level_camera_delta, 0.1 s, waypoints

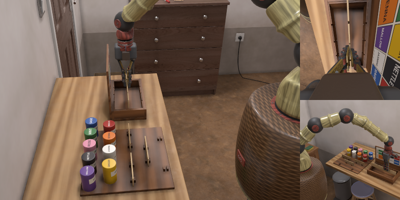R -101 718 1261, 0 100 -3, -99 0 -10, 3. Base. Camera 809, 0 54 84, 100 0 0

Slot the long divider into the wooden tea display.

R500504499501500501497 B500499500
